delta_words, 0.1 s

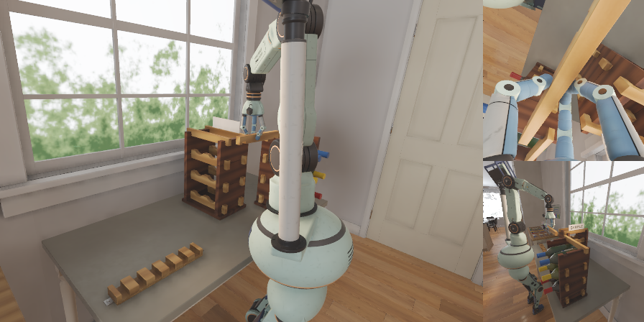R 65 243 1125, 6 100 0, -74 4 67, 10, tips 0 -25 146, 7 5 143, -4 5 145. Base. Camera 663, 2 30 95, 100 -7 0

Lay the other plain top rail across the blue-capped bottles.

R right 45 up 19 away 41 ccw 1 tipright 1 open 2t500524489i479487483m524484479
